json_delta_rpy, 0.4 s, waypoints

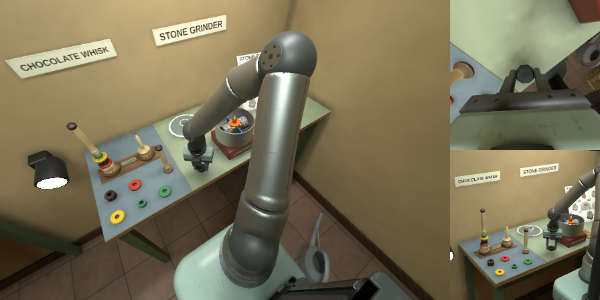R 411 -45 47, 0 0 -100, -64 -77 0, 39. Camera -5 108 700, 52 -35 -78, -55 -83 0

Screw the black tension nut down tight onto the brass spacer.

{"arm": {"position": {"x": 19.1, "y": -58.1, "z": 102.2}, "rotation": {"roll": 0.1, "pitch": 0.2, "yaw": 3.8}, "grip": 0.26}}
